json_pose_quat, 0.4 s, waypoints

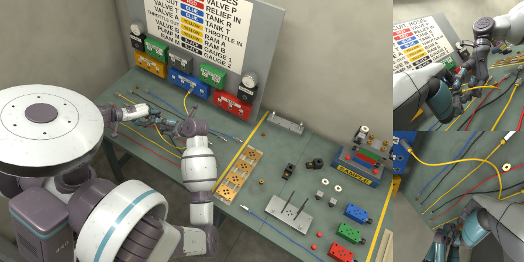R 563 170 930, -25 97 -5, 23 1 -97, 16, tips 22 33 153, 23 83 155, 9 54 93. L 574 188 923, 46 -27 -85, -73 42 -53, 1, tips 24 -45 132, 27 -76 135, 9 -56 78. Base. Camera -71 -464 2067, 50 32 -80, 56 -83 2
{"right": {"position": [0.563, 0.170, 0.930], "rotation": [0.688, -0.705, -0.171, 0.010], "gripper": 0.016, "thumb": [0.022, 0.033, 0.153], "index": [0.023, 0.083, 0.155], "middle": [0.009, 0.054, 0.093]}, "left": {"position": [0.574, 0.188, 0.923], "rotation": [0.136, -0.480, 0.832, -0.242], "gripper": 0.001, "thumb": [0.024, -0.045, 0.132], "index": [0.027, -0.076, 0.135], "middle": [0.009, -0.056, 0.078]}, "base": [0.000, 0.000, 0.000]}

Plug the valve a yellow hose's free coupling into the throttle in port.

{"right": {"position": [0.563, 0.170, 0.929], "gripper": 0.008, "thumb": [0.022, 0.039, 0.153], "index": [0.023, 0.079, 0.155]}, "left": {"position": [0.574, 0.187, 0.923], "gripper": 0.000, "thumb": [0.025, -0.052, 0.128], "index": [0.028, -0.067, 0.130]}}
